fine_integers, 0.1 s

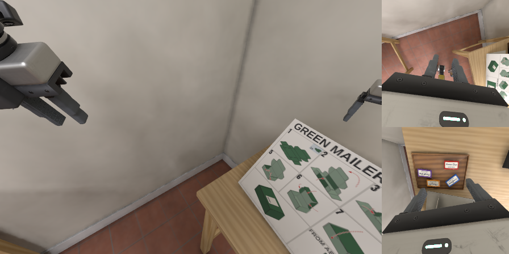R 450 -558 257, 9 -7 -99, -71 -71 -1, 96. L 356 213 369, 33 -7 -94, 0 -100 7, 34. Base. Camera 126 -4 522, 78 -3 -62, -4 -100 0
44955,-55815,25728,28661,-11840,1704,9646,35578,21303,36925,30288,113,5165,3357,0,0,0

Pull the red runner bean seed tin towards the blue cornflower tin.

44984,-57084,19733,28006,-13459,1332,9646,35575,21295,36916,30290,115,5163,3357,-1,4,0
